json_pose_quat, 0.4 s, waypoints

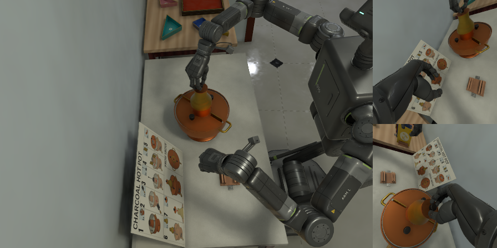R 519 -153 1043, -3 -2 -100, 64 77 -3, 16, tips 15 29 124, 24 61 125, 6 60 125, -10 43 56, -22 42 51. L 490 222 1030, -5 -8 -100, -75 67 -2, 33, tips 15 -23 125, 23 -70 125, 6 -70 125, -10 -41 66, -21 -39 60. Base. Camera 547 658 1932, 3 -57 -82, -100 3 -6
{"right": {"position": [0.519, -0.153, 1.043], "rotation": [0.012, -0.339, -0.941, 0.013], "gripper": 0.016, "thumb": [0.015, 0.029, 0.124], "index": [0.024, 0.061, 0.125], "middle": [0.006, 0.060, 0.125], "ring": [-0.010, 0.043, 0.056], "little": [-0.022, 0.042, 0.051]}, "left": {"position": [0.490, 0.222, 1.030], "rotation": [0.041, 0.408, -0.912, 0.028], "gripper": 0.033, "thumb": [0.015, -0.023, 0.125], "index": [0.023, -0.070, 0.125], "middle": [0.006, -0.070, 0.125], "ring": [-0.010, -0.041, 0.066], "little": [-0.021, -0.039, 0.060]}, "base": [0.000, 0.000, 0.000]}

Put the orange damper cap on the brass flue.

{"right": {"position": [0.520, -0.153, 1.052], "gripper": 0.027, "thumb": [0.015, 0.025, 0.124], "index": [0.024, 0.067, 0.125], "middle": [0.006, 0.067, 0.125], "ring": [-0.010, 0.042, 0.060], "little": [-0.022, 0.041, 0.054]}, "left": {"thumb": [0.015, -0.022, 0.125], "little": [-0.021, -0.039, 0.059]}}
